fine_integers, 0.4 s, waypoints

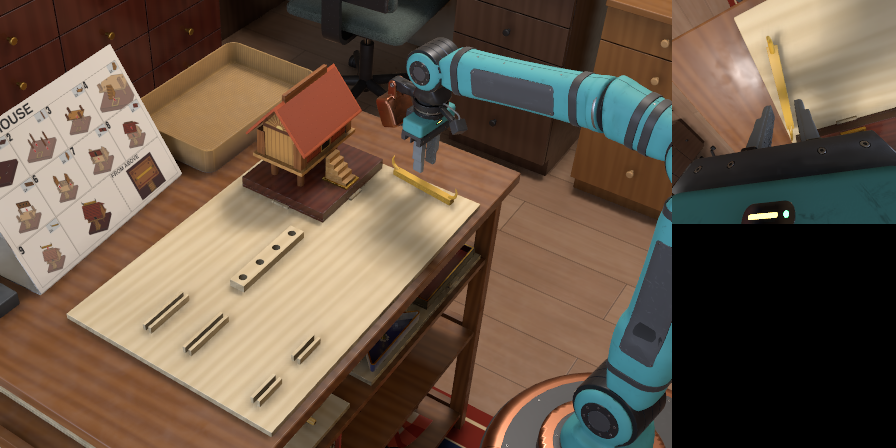R 567 -84 941, 0 0 -100, 13 99 0, 30. Base. Camera -159 1347 2116, 42 -64 -64, -83 -56 2
56702,-8436,94097,2030,31338,17,2954,0,0,0

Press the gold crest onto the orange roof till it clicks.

56495,-8425,93571,2182,31320,39,2954,-8,-17,-3
